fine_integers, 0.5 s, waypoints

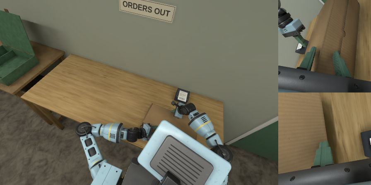R 697 8 120, 29 34 -89, 95 -1 31, 0. L 488 85 141, 62 -69 -38, -54 -1 -84, 42. Base. Camera 72 129 1071, 58 17 -79, 36 -93 6
69728,825,11969,-20908,-21957,-7171,0,48754,8529,14131,-13485,20789,-16346,4228,0,0,0

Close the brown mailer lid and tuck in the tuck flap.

64310,-94,15694,-20937,-21854,-6532,0,48774,8521,14180,-13463,20768,-16356,4220,9,0,1
